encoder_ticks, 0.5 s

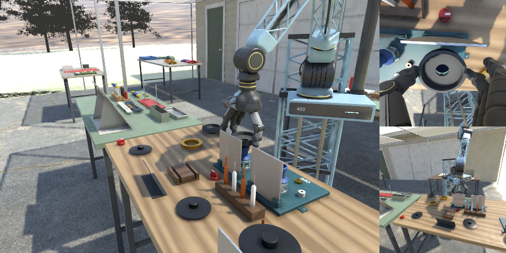R joints -2 25 -36 122 22 40 83, 524 -257 1004, -2 -1 -100, -66 -75 2, 96, tips 0 -61 176, 30 95 176, 0 58 178, -30 105 172. Torso joints 534. Base. Camera 1430 -121 1362, -88 -34 -33, -36 93 -3
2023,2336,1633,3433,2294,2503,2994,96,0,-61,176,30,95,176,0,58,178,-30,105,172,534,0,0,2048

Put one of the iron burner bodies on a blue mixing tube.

2021,2346,1636,3437,2298,2486,2994,81,0,-39,175,30,94,176,0,25,174,-30,109,169,534,0,0,2048
